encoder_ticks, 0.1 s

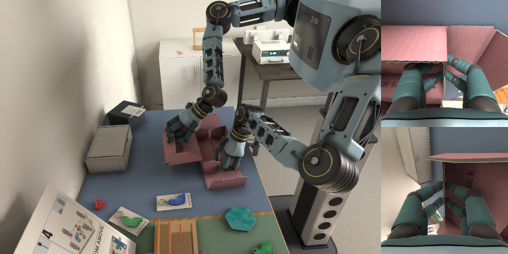R joints 86 6 -127 90 30 -59 -67, 541 9 91, 70 7 -71, -70 -7 -71, 0, tips 19 -7 130, 19 5 129, -19 5 130, -19 -7 131. L joints 33 39 -80 117 20 -82 -6, 369 107 27, 34 3 -94, -10 100 0, 0, tips 18 6 129, 19 -7 128, -19 -6 127, -19 7 127. Torso joints 783. Base. Camera 507 771 690, -4 -81 -59, -100 6 -2
3024,2118,601,3069,2392,1377,1291,0,19,-7,130,19,5,129,-19,5,130,-19,-7,131,2427,2494,1141,3378,2271,1112,1974,0,18,6,129,19,-7,128,-19,-6,127,-19,7,127,783,0,0,2048

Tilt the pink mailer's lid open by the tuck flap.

3015,2112,608,3026,2465,1424,1233,0,19,15,117,19,-24,108,-19,-28,106,-19,28,105,2423,2492,1137,3365,2267,1122,1975,0,19,-6,123,19,8,120,-19,6,121,-19,-5,121,782,0,0,2048
